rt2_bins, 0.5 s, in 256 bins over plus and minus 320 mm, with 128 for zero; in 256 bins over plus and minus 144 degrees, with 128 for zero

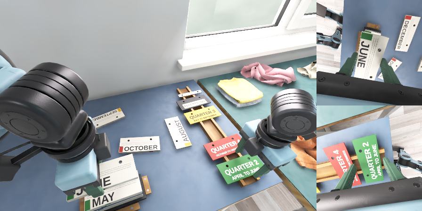R 429 -263 812, 0 1 -100, -96 -30 -1, 67. L 350 129 911, 0 1 -100, 95 32 0, 56. Base. Head 0 44. Camera 220 0 1239, 72 0 -69, 0 -100 0

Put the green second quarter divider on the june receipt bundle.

0 128 128 128 128 128 128 100 128 127 125 128 128 128 141 128 128 128 128 128
